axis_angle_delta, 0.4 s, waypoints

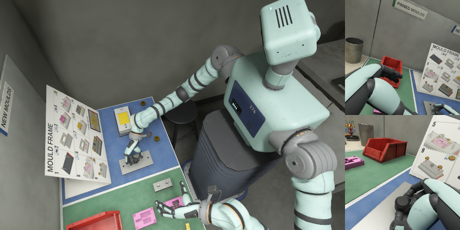R 520 -67 809, -16 58 -80, 96 26 0, 7, tips 14 25 89, 16 51 91, 5 37 59. L 439 165 1028, 21 -87 -44, -94 -30 15, 81, tips 13 10 103, 18 -89 104, 3 -89 105. Base. Camera 512 307 1682, -23 -54 -81, -94 34 4

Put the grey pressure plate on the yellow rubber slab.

right position: 0.2 -3.7 5.3; rotation: -0.02 -0.02 -1.00 13.8; gripper: 0.0; thumb: 0.2 1.7 -0.8; index: 0.2 -1.7 -1.0; middle: 0.0 0.0 -0.3
left position: 0.0 0.0 0.0
base: 0.0 0.0 0.0
